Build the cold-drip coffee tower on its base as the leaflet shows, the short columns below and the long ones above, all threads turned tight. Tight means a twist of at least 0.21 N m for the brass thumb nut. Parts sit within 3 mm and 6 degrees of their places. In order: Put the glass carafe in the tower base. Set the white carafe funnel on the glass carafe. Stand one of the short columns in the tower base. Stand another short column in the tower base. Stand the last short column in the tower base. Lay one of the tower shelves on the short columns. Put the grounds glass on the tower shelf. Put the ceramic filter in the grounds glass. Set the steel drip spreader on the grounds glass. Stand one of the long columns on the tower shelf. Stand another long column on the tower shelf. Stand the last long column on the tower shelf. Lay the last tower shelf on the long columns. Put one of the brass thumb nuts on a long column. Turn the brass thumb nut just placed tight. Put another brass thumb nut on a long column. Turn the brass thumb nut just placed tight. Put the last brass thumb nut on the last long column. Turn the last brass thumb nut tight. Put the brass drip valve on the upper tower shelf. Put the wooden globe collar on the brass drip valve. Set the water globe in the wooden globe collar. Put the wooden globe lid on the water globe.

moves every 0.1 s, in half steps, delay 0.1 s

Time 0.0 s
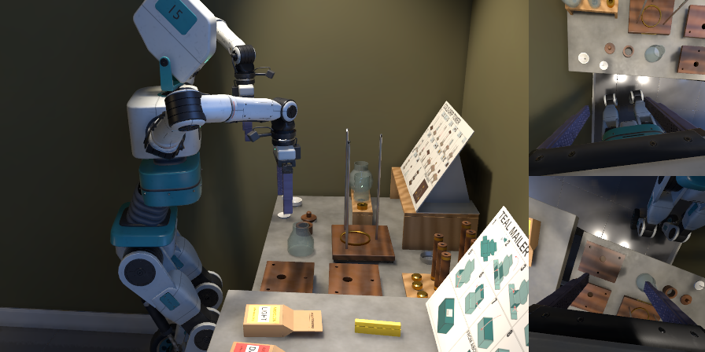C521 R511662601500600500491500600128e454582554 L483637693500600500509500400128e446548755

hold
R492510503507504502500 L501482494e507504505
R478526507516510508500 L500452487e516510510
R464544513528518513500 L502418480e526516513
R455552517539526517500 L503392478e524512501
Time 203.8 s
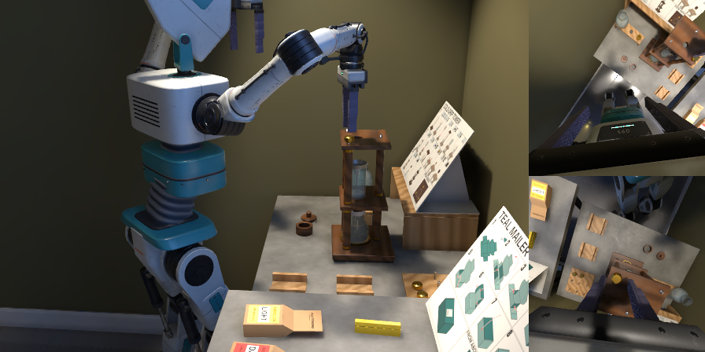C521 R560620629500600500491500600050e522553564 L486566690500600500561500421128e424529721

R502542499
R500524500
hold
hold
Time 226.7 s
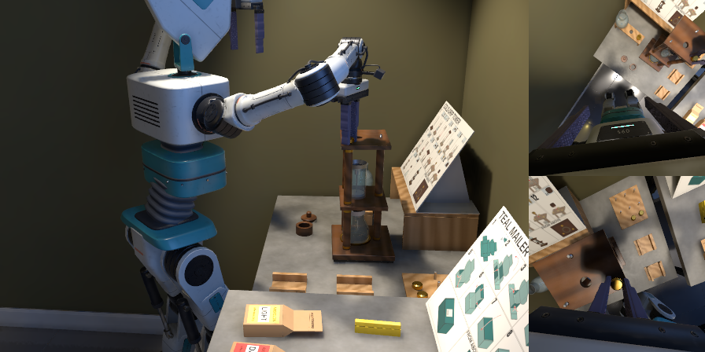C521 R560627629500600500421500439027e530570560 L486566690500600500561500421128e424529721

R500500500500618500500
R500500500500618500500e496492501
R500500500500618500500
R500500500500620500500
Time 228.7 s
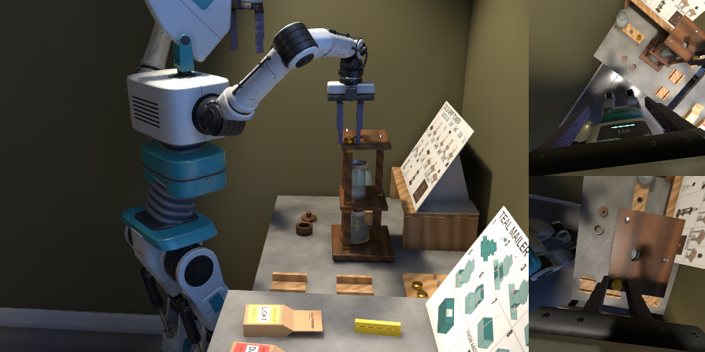C521 R560627629500600500600500491039e518549567 L486566690500600500561500421128e424529720

R500500500500450500500
R500500500500404500500
R502500499500384500500
R500500500500382500500
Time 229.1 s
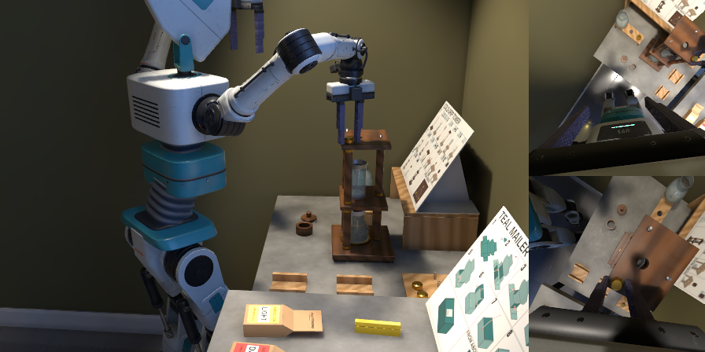C521 R560627629500600500588500548039e522554564 L486566690500600500561500421128e424529720

R500502500500382500500
R500500500500382500500
R500500500500382500500
R500500500500382500500
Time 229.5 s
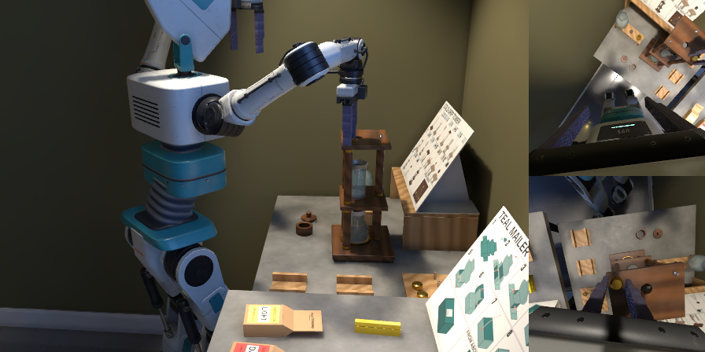C521 R560627629500600500517500598039e525560562 L486566690500600500561500421128e424529720

R500500500500380500500
R500500500500380500500
R500500500499382498500
R500502500499382498500
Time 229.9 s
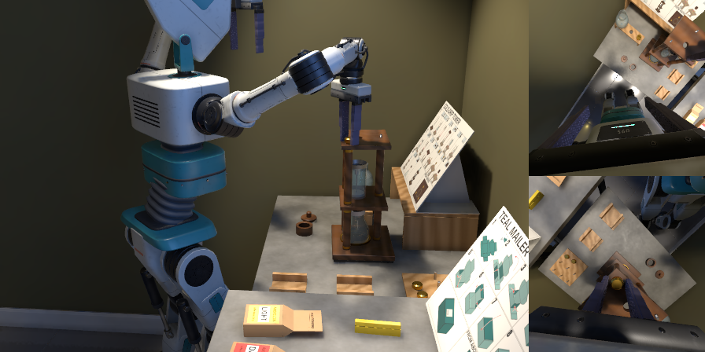C521 R560627629500600500434500575039e527564561 L486566690500600500561500421128e424529720

R500500500500382500500
R500500500500382500500e510520497
R500500500500382500500
R500502500500382500500
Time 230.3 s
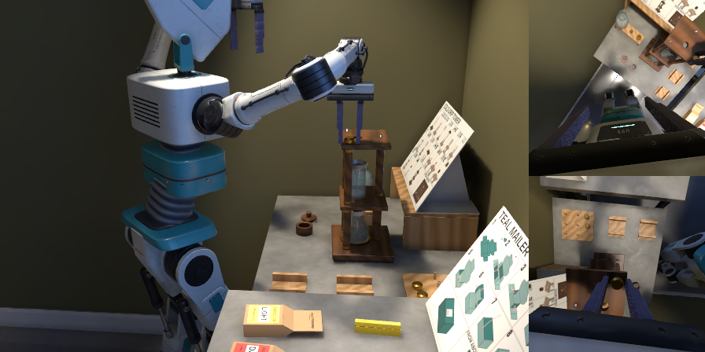C521 R560627629500600500400500496039e529568560 L486566690500600500561500421128e424529720

R500500500500382500500
R500500500500380500500
R500500500500380500500
R500500500502382499500e506516498
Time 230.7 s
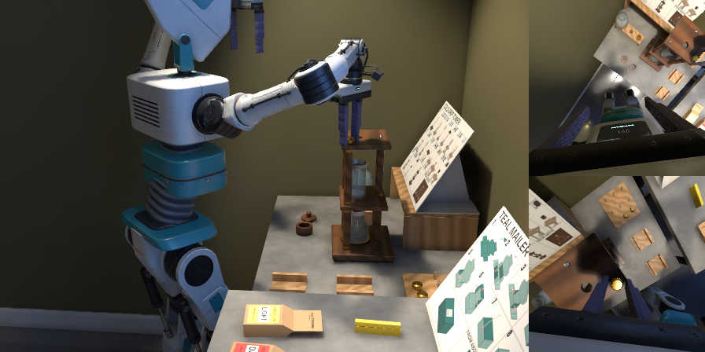C521 R560627629500600500441500419039e530570561 L486566690500600500561500421128e424529721

R500500500502382499500
R500500500500390500477
R500500500499432498500
R500500500500476500500
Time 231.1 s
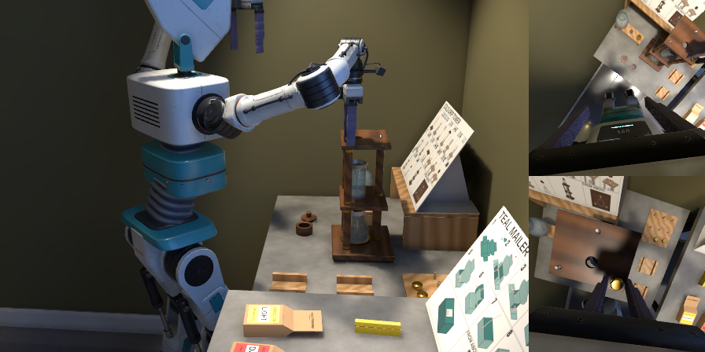C521 R560627629500600500511500401039e531572560 L486566690500600500561500421128e424529721

R500500500500496500500
hold
hold
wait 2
R500500500500544500500
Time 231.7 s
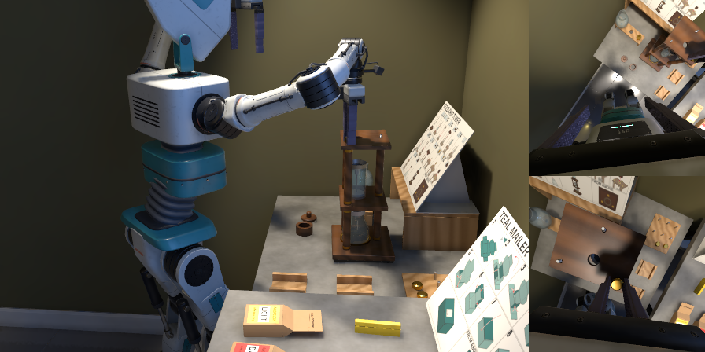C521 R560627629500600500513500401027e531572560 L486566690500600500561500421128e424529721

R500500500500590500500e499498498
R500500500500606500500
R500500500500606500500
R500500500500606500500
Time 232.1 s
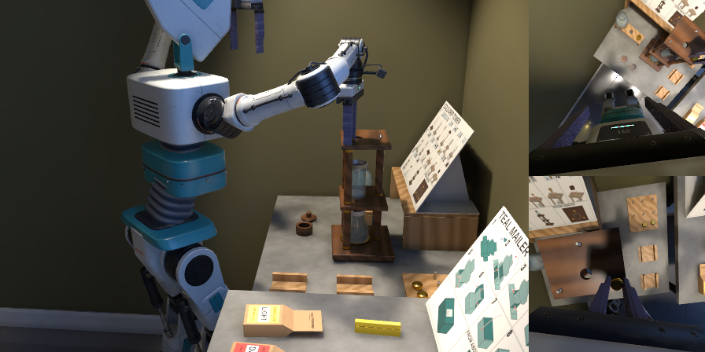C521 R560627628500600500443500418027e531571560 L486566690500600500561500421128e424529721

R500500500500606500500
R500500500500606500500
R500500500500606500500e497496500
R500500500500606500500
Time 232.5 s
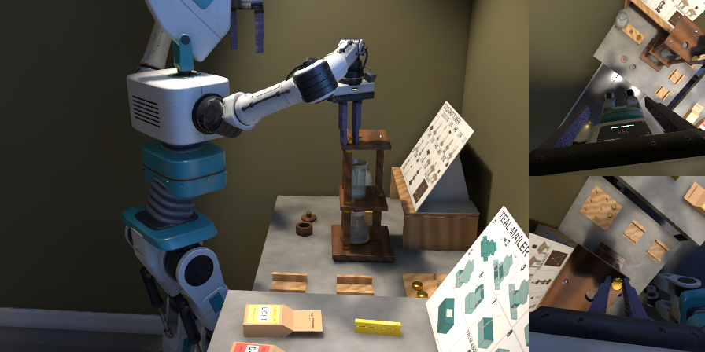C521 R560627628500600500401500483027e530569560 L486566690500600500561500421128e424529721

R500500500500606500500
R500500500500606500500
R500500500500608500500
R501500502500608500500
